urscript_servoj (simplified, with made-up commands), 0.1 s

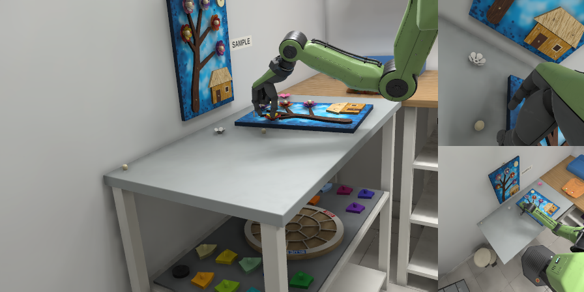R joints 10 17 107 -85 28, 521 -287 58, 0 0 -100, 90 -45 0, 21, tips 15 22 124, 15 71 126, 6 44 74, -10 40 66. Torso joints 723. Base. Camera 168 898 379, 38 -87 -32, -92 -37 -10
servoj([0.1764, 0.2988, 1.8737, -1.4765, 0.4951])
rq_move(200)
set_thumb([0.015, 0.022, 0.124])
set_index([0.015, 0.071, 0.126])
set_middle([0.006, 0.044, 0.074])
set_ring([-0.010, 0.040, 0.066])
set_torso([0.723])
set_base([0.000, 0.000, 0.0000])

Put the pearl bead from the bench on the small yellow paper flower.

servoj([0.1650, 0.2551, 1.8736, -1.4470, 0.4248])
rq_move(211)
set_thumb([0.015, 0.024, 0.124])
set_index([0.015, 0.068, 0.125])
set_middle([0.006, 0.044, 0.073])
set_base([0.000, 0.000, 0.0001])
